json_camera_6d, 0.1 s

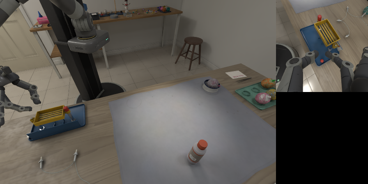R -474 52 559, 58 71 39, -22 60 -77, 20, tips 0 -23 176, 30 125 157, 0 21 178, -30 125 157. Base. Camera 1273, -3 -73 -68
{"arm": {"position": [-0.474, 0.052, 0.559], "rotation": [0.785, -0.357, -0.507, -0.222, 0.602, -0.767], "gripper": 0.020, "thumb": [0.000, -0.023, 0.176], "index": [0.030, 0.125, 0.157], "middle": [0.000, 0.021, 0.178], "ring": [-0.030, 0.125, 0.157]}, "base": [0.000, 0.000, 0.000]}

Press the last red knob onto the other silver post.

{"arm": {"position": [-0.508, 0.068, 0.582], "rotation": [0.761, -0.336, -0.555, -0.293, 0.586, -0.755], "gripper": 0.021, "thumb": [0.000, -0.023, 0.176], "index": [0.030, 0.126, 0.157], "middle": [0.000, 0.021, 0.179], "ring": [-0.030, 0.125, 0.157]}, "base": [0.000, 0.000, 0.000]}
